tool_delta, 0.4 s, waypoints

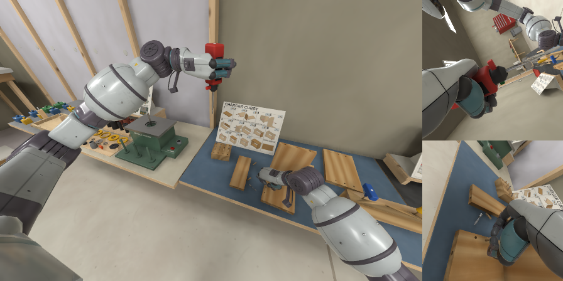R 292 631 436, 22 94 25, -66 -5 75, 0, tips 24 46 134, 28 68 136, 9 56 79. L 74 96 506, 92 4 39, -39 11 91, 0, tips 13 -55 141, 27 -38 131, 8 -43 97. Base. Head 22 38. Camera 1447, 0 62 79, 100 0 0

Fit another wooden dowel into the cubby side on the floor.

R497502503t501509496i501492495m500500501 L500500499500501500500t505479491i499504497m501504496 B500501500 E498500
